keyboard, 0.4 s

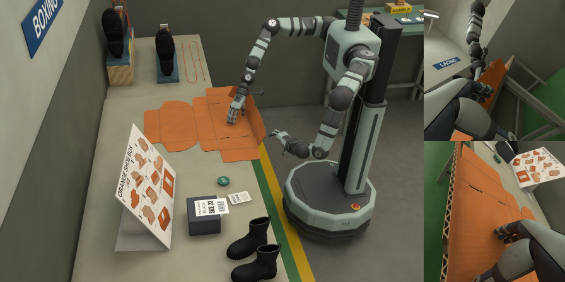R 112 1097 1711, -2 100 -2, -57 -3 -82, 81, tips 13 -11 103, 18 89 104, 3 89 105, -11 90 102. L 288 1103 1503, -25 82 51, 35 57 -74, 81, tips 13 10 103, 18 -90 104, 3 -90 105, -11 -90 102. Base. Camera 1890, -1 58 81, 100 1 0

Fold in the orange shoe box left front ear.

R> f2 middle -1 2 -1 L> a26 r4 s9 i3 j2 x1
